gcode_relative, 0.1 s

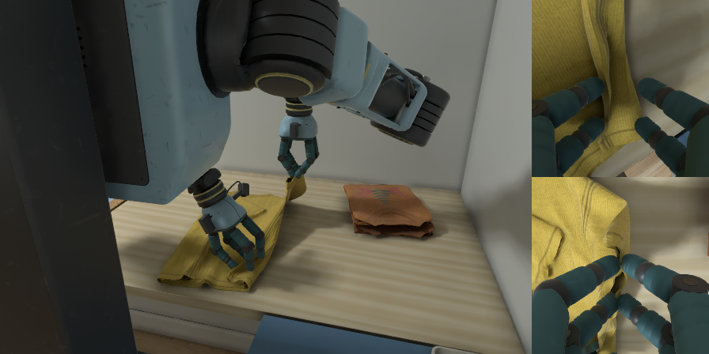R 497 -159 135, 0 0 -100, -4 -100 0, 0, tips 18 -7 132, 19 8 132, -19 4 131, -19 -7 133. L 259 -109 34, 2 -44 -90, -33 -85 41, 25, tips 19 21 131, 19 -20 131, -19 -21 131, -19 20 131. Base. Camera -339 -333 465, 89 27 -38, 28 -96 -2

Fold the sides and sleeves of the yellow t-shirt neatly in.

T2 G91 G1 X0.5 Y0.9 Z-0.4 A0.4 B0.2 C-0.1 S15.7
T2 M100 (thumb) 0.0 -1.4 0.0
T2 M100 (index) 0.0 1.5 0.0
T2 M100 (middle) 0.0 1.2 0.1
T2 M100 (ring) 0.0 -1.3 0.0
